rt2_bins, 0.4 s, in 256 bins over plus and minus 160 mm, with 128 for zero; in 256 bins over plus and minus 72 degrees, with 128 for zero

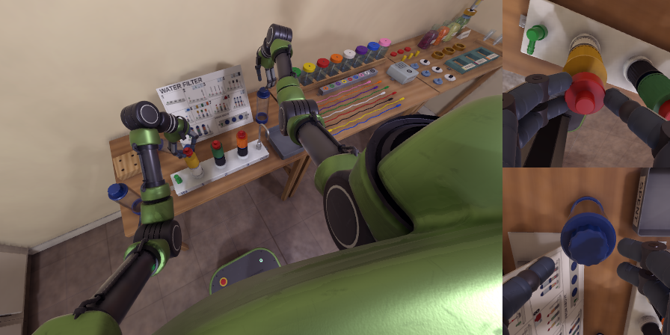R 788 -452 246, 0 0 -100, -99 -10 0, 54, tips 0 -36 145, 12 35 146, -12 34 146. L 591 -3 225, 0 0 -100, 27 -96 0, 27, tips 0 23 145, 12 -20 146, -12 -22 146. Base. Camera 96 -32 831, 45 -23 -87, -45 -89 0

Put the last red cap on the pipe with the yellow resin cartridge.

0 128 128 128 128 128 128 146 128 128 128 128 128 128 128 128 128 129 129 120 128 128 128 233 128 118 122 128 137 123 128 136 124 128 128 128
